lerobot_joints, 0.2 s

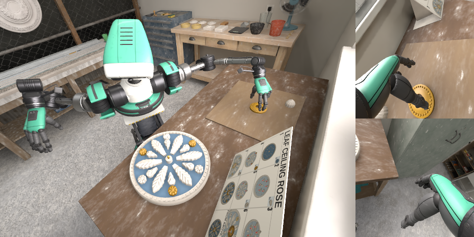R joints 112 129 -42 137 108 -95 33, 284 -414 1021, -2 2 -100, 93 -36 -2, 96, tips 15 -12 123, 21 106 124, 4 107 126, -12 107 121, -28 104 102. L joints 120 104 -87 89 109 -73 -35, 456 570 886, 1 -1 -100, -94 34 -1, 96, tips 16 12 123, 24 -105 125, 7 -106 125, -10 -40 66, -21 -39 59. Torso joints 109. Base. Camera 930 -107 1486, -68 27 -68, 45 89 -10
{"right_j1.pos": 112.2, "right_j2.pos": 128.7, "right_j3.pos": -41.8, "right_j4.pos": 136.6, "right_j5.pos": 108.4, "right_j6.pos": -94.9, "right_j7.pos": 33.2, "right_grip.pos": 100, "right_thumb_x.pos": 15.1, "right_thumb_y.pos": -12.2, "right_thumb_z.pos": 123.0, "right_index_x.pos": 21.1, "right_index_y.pos": 105.9, "right_index_z.pos": 124.1, "right_middle_x.pos": 3.9, "right_middle_y.pos": 106.7, "right_middle_z.pos": 125.5, "right_ring_x.pos": -12.2, "right_ring_y.pos": 106.9, "right_ring_z.pos": 121.3, "right_little_x.pos": -28.3, "right_little_y.pos": 104.3, "right_little_z.pos": 102.3, "left_j1.pos": 120.2, "left_j2.pos": 103.7, "left_j3.pos": -86.8, "left_j4.pos": 89.4, "left_j5.pos": 108.5, "left_j6.pos": -73.2, "left_j7.pos": -35.0, "left_grip.pos": 100, "left_thumb_x.pos": 15.5, "left_thumb_y.pos": 11.9, "left_thumb_z.pos": 123.1, "left_index_x.pos": 23.8, "left_index_y.pos": -105.1, "left_index_z.pos": 124.5, "left_middle_x.pos": 6.5, "left_middle_y.pos": -106.0, "left_middle_z.pos": 125.1, "left_ring_x.pos": -9.9, "left_ring_y.pos": -40.0, "left_ring_z.pos": 66.1, "left_little_x.pos": -21.2, "left_little_y.pos": -39.4, "left_little_z.pos": 59.2, "t1.pos": 108.6, "forward.pos": 0.0, "left.pos": 0.0, "turn_left.pos": 0.0}

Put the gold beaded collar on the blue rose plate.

{"right_j1.pos": 112.1, "right_j2.pos": 128.7, "right_j3.pos": -41.9, "right_j4.pos": 136.6, "right_j5.pos": 108.3, "right_j6.pos": -94.8, "right_j7.pos": 33.2, "right_grip.pos": 100, "right_thumb_x.pos": 14.9, "right_thumb_y.pos": -12.0, "right_thumb_z.pos": 123.1, "right_index_x.pos": 21.1, "right_index_y.pos": 105.6, "right_index_z.pos": 124.3, "right_middle_x.pos": 3.9, "right_middle_y.pos": 106.5, "right_middle_z.pos": 125.5, "right_ring_x.pos": -12.1, "right_ring_y.pos": 106.7, "right_ring_z.pos": 121.3, "right_little_x.pos": -28.3, "right_little_y.pos": 103.7, "right_little_z.pos": 102.7, "left_j1.pos": 119.5, "left_j2.pos": 104.0, "left_j3.pos": -87.8, "left_j4.pos": 83.1, "left_j5.pos": 109.9, "left_j6.pos": -73.0, "left_j7.pos": -40.2, "left_grip.pos": 100, "left_thumb_x.pos": 15.4, "left_thumb_y.pos": 12.2, "left_thumb_z.pos": 123.4, "left_index_x.pos": 24.0, "left_index_y.pos": -106.1, "left_index_z.pos": 124.2, "left_middle_x.pos": 6.5, "left_middle_y.pos": -106.5, "left_middle_z.pos": 126.0, "left_ring_x.pos": -9.9, "left_ring_y.pos": -40.0, "left_ring_z.pos": 66.2, "left_little_x.pos": -21.8, "left_little_y.pos": -39.5, "left_little_z.pos": 58.7, "t1.pos": 108.7, "forward.pos": 0.1, "left.pos": -0.1, "turn_left.pos": 0.0}
